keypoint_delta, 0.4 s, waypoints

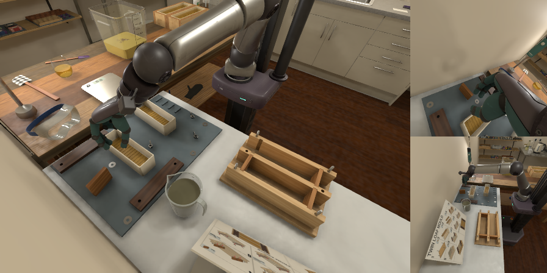R -209 406 317, -2 99 -17, -100 -2 1, 24, tips 15 27 125, 24 67 125, 6 66 125, -10 40 66, -21 40 59. Base. Camera 625, 4 76 65, 100 -5 0

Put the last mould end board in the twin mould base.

R422557489479497474485497507t500500500i500500500r500500500l500500499
